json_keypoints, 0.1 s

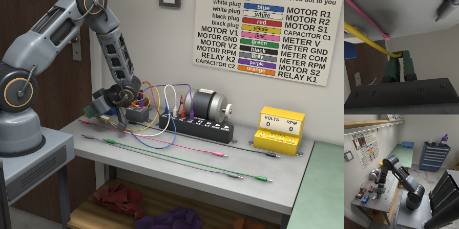R 425 7 868, -3 81 -59, -100 -5 -1, 11. Base. Camera -733 -807 1492, 84 36 -41, 41 -91 3
{"arm": {"points": [429.5, -89.8, 939.1, 440.8, 7.6, 868.1, 410.2, 6.2, 867.9]}, "base": [0.0, 0.0, 0.000]}

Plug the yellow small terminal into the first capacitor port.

{"arm": {"points": [460.0, -62.5, 1007.2, 450.1, 18.5, 918.7, 430.7, 13.6, 918.7]}, "base": [-0.1, 0.0, 0.000]}
